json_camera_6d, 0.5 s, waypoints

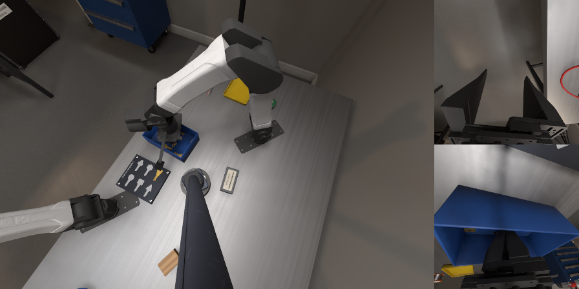R -168 -8 647, -10 11 99, -99 -4 -9, 0. L -665 314 428, 0 31 95, 60 76 -24, 75. Camera 619, 0 -36 -93
{"right": {"position": [-0.168, -0.008, 0.647], "rotation": [-0.029, 0.993, -0.112, -0.995, -0.039, -0.093], "gripper": 0.000}, "left": {"position": [-0.665, 0.314, 0.428], "rotation": [0.797, -0.575, 0.187, 0.604, 0.758, -0.245], "gripper": 0.075}}

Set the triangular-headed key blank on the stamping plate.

{"right": {"position": [-0.204, -0.023, 0.653], "rotation": [0.165, 0.980, -0.114, -0.975, 0.145, -0.167], "gripper": 0.000}, "left": {"position": [-0.665, 0.314, 0.428], "rotation": [0.797, -0.574, 0.186, 0.604, 0.759, -0.245], "gripper": 0.075}}
